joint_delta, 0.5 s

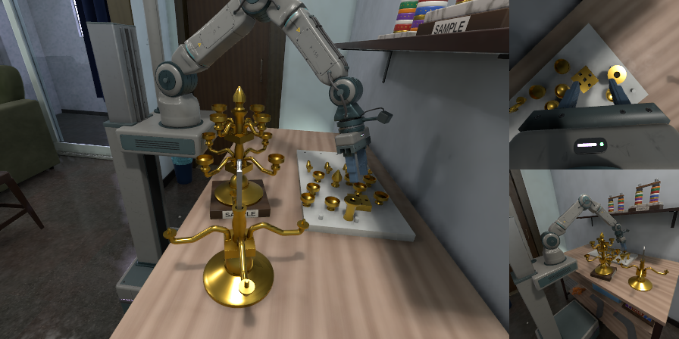R joints 11 47 -15 88 11 25 8, 663 -259 133, 29 -22 -93, -60 -80 1, 56. Torso joints 576. Base. Camera 439 -885 439, -9 89 -45, 99 12 3

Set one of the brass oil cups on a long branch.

R447630480320507560577500 B500500500
